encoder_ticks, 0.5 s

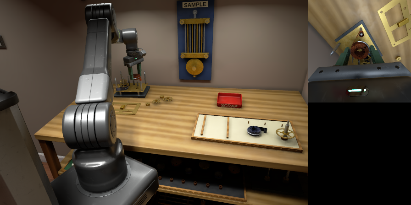R joints -36 66 39 0 75 -49, 670 370 121, 0 0 -100, -100 8 0, 54. Torso joints 533. Base. Camera -240 -450 592, 70 54 -47, 58 -81 -8
1633,2798,2488,2047,2904,1493,54,533,0,0,2048

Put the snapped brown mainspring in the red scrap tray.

1692,2749,2516,2047,2925,1429,44,533,0,0,2048
